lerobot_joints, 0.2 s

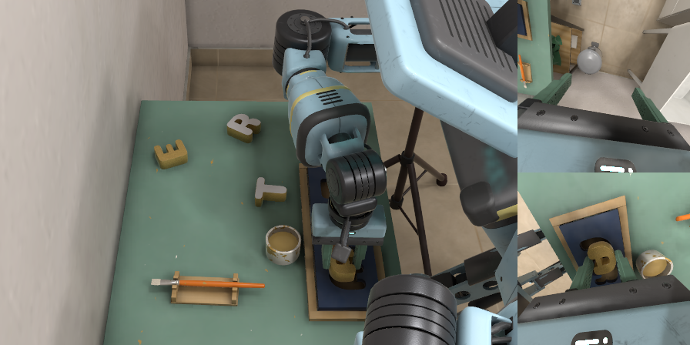R joints 127 3 -91 110 -87 89 19, 353 62 56, -1 -1 -100, 100 -4 -1, 40. L joints 35 123 19 94 125 -105 14, 395 477 330, 0 0 -100, 0 100 0, 110. Torso joints 300. Base. Camera 525 749 1016, -3 -68 -73, -100 2 2
{"right_j1.pos": 126.9, "right_j2.pos": 3.0, "right_j3.pos": -90.7, "right_j4.pos": 109.8, "right_j5.pos": -86.8, "right_j6.pos": 88.6, "right_j7.pos": 19.0, "right_grip.pos": 37, "left_j1.pos": 35.2, "left_j2.pos": 122.6, "left_j3.pos": 19.3, "left_j4.pos": 94.4, "left_j5.pos": 125.4, "left_j6.pos": -104.9, "left_j7.pos": 14.5, "left_grip.pos": 100, "t1.pos": 299.7, "forward.pos": 0.0, "left.pos": 0.0, "turn_left.pos": 0.0}

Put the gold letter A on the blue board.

{"right_j1.pos": 126.9, "right_j2.pos": 2.0, "right_j3.pos": -90.6, "right_j4.pos": 110.5, "right_j5.pos": -86.8, "right_j6.pos": 88.6, "right_j7.pos": 19.7, "right_grip.pos": 35, "left_j1.pos": 35.2, "left_j2.pos": 122.7, "left_j3.pos": 19.3, "left_j4.pos": 94.4, "left_j5.pos": 125.5, "left_j6.pos": -104.9, "left_j7.pos": 14.5, "left_grip.pos": 100, "t1.pos": 299.7, "forward.pos": -0.2, "left.pos": 0.2, "turn_left.pos": 0.0}
